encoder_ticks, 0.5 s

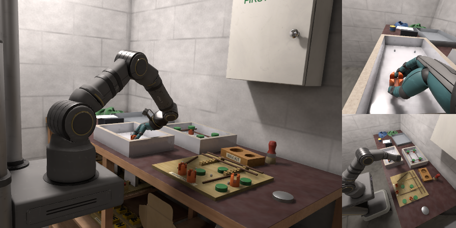R joints -10 46 8 86 52 62 -69, 435 275 870, -57 24 -79, 40 92 -1, 23, tips 12 21 104, 18 55 105, 3 58 105. Torso joints 512. Camera -231 -779 1199, 63 76 -17, 78 -63 6
1934,2570,2142,3023,2645,2754,1266,23,12,21,104,18,55,105,3,58,105,512

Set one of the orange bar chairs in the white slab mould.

1936,2591,2144,3020,2648,2742,1251,7,14,31,102,18,49,103,4,54,104,512
